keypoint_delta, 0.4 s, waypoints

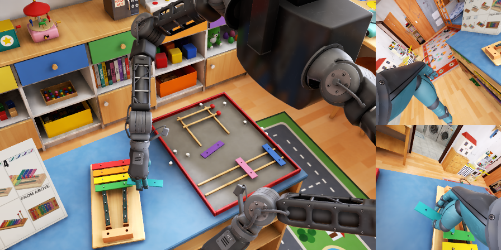R -140 1089 813, 2 99 11, -12 11 -99, 22, tips 15 28 124, 24 64 126, 6 65 125, -10 42 56. L 75 932 444, 0 100 0, 86 0 50, 96, tips 15 12 123, 21 -106 124, 4 -106 125, -13 -107 122. Camera 1171, 1 71 71, 100 -1 0

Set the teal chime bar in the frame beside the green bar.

R409500474491498496509497525t501511497i499493498m499496499r500500501 L500500500500500500499500500
